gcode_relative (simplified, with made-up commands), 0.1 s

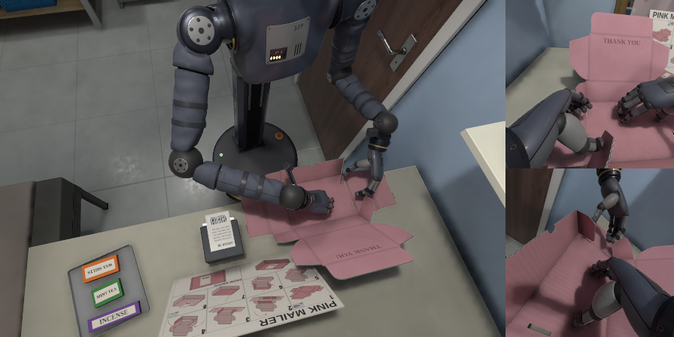R 487 -8 836, 2 2 -100, 18 98 2, 93, tips 15 -7 124, 21 100 125, 4 100 125, -12 101 122, -28 100 105. L 481 146 884, 6 -64 -76, -100 -10 0, 61, tips 15 -9 124, 21 -85 126, 4 -84 125, -12 -85 122, -28 -87 109. Base. Camera 634 -320 1739, -35 17 -92, 36 93 4

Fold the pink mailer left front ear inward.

T1 G91 G1 X0.0 Y0.0 Z0.0 A0.0 B0.0 C0.0 S77.6
T2 G91 G1 X1.7 Y14.4 Z-0.3 A0.0 B-0.2 C0.5 S61.4
